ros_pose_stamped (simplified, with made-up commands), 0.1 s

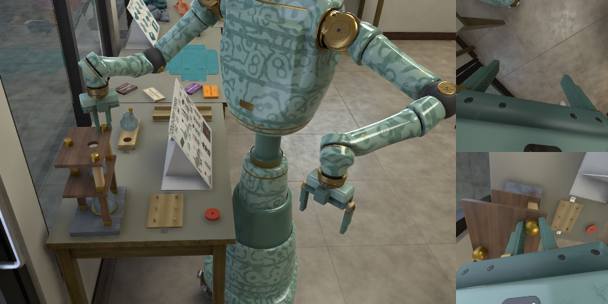R 478 -327 306, 0 -1 -100, -93 36 0, 25. L 329 420 290, 0 0 -100, 0 100 0, 110. Base. Camera 1099 753 1051, -62 -53 -58, -67 74 3
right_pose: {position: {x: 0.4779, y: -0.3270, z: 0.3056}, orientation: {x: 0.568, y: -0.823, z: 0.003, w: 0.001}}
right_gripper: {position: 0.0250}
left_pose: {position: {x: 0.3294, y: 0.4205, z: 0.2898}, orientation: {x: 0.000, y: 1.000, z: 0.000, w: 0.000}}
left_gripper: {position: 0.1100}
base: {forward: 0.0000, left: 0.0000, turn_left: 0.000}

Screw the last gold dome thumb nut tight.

right_pose: {position: {x: 0.4777, y: -0.3252, z: 0.3013}, orientation: {x: 0.370, y: -0.929, z: 0.003, w: 0.002}}
right_gripper: {position: 0.0003}
left_pose: {position: {x: 0.3301, y: 0.4204, z: 0.2896}, orientation: {x: 0.000, y: 1.000, z: 0.000, w: 0.000}}
